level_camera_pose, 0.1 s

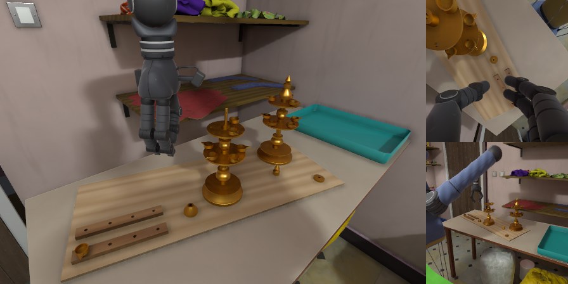R -98 233 415, 1 100 0, -18 0 -98, 28, tips 0 -26 177, 15 25 178, -15 25 178. Camera 478, 1 49 87, 100 -2 0
R476558354501600500482500402028t500500500i500500500m500500500

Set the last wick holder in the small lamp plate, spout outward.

R465562347500600500454500411029t500501500i500499500
